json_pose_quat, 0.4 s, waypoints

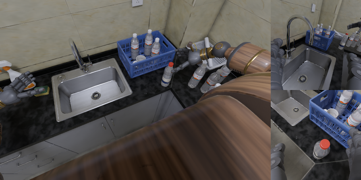R 536 -494 1087, 59 48 -65, 70 -70 13, 126, tips 0 -75 145, 23 74 147, 0 74 147, -23 74 147. L 683 273 1116, 40 -91 -7, -91 -41 11, 126, tips 0 76 145, 23 -74 147, 0 -74 147, -23 -74 147. Camera 115 -29 1644, 50 -23 -83, -41 -91 0
{"right": {"position": [0.536, -0.494, 1.087], "rotation": [0.106, -0.828, -0.374, -0.405], "gripper": 0.126, "thumb": [0.000, -0.075, 0.145], "index": [0.023, 0.074, 0.147], "middle": [0.000, 0.074, 0.147], "ring": [-0.023, 0.074, 0.147]}, "left": {"position": [0.683, 0.273, 1.116], "rotation": [0.405, 0.635, -0.364, 0.549], "gripper": 0.126, "thumb": [0.000, 0.076, 0.145], "index": [0.023, -0.074, 0.147], "middle": [0.000, -0.074, 0.147], "ring": [-0.023, -0.074, 0.147]}}

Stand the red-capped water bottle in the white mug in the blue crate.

{"right": {"position": [0.548, -0.518, 1.085], "rotation": [0.127, -0.858, -0.257, -0.425]}, "left": {"position": [0.683, 0.274, 1.116]}}
